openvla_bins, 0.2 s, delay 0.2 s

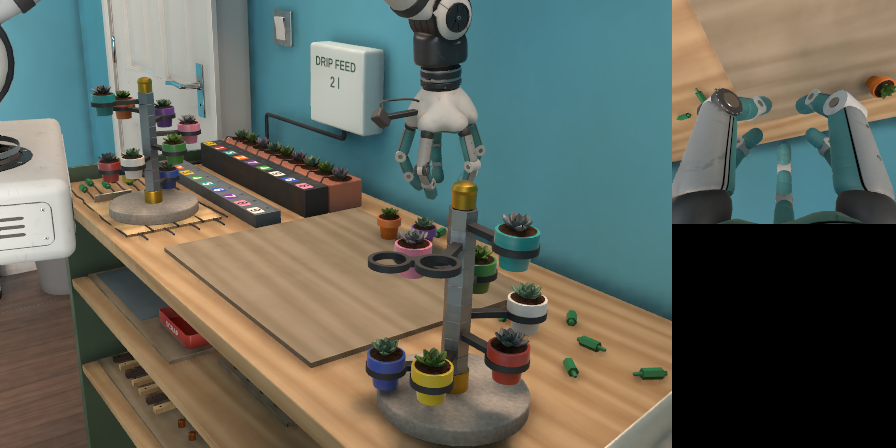R 163 -65 1184, 7 91 41, 55 -37 75, 54, tips 0 -35 147, 33 -11 147, 21 28 147, -20 28 147, -33 -11 147. Camera 504, 0 -94 -33

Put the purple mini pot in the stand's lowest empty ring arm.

127 134 173 129 128 127 87 128 128 128 128 128 128 128 128 128 128 128 128 128 128 128
